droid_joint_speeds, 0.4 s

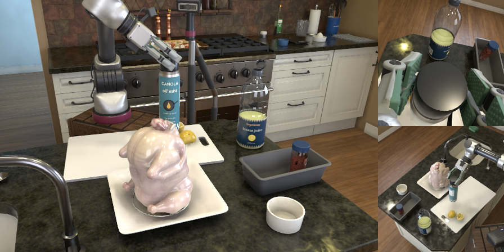R joints -42 14 80 50 85 -91, 555 380 334, -48 59 -65, 78 63 -1, 59. Camera 1452 833 579, -83 -36 -43, -40 92 1

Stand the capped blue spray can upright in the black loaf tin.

[-0.38, 0.15, -0.19, -0.15, -0.76, 0.77, 0.58]
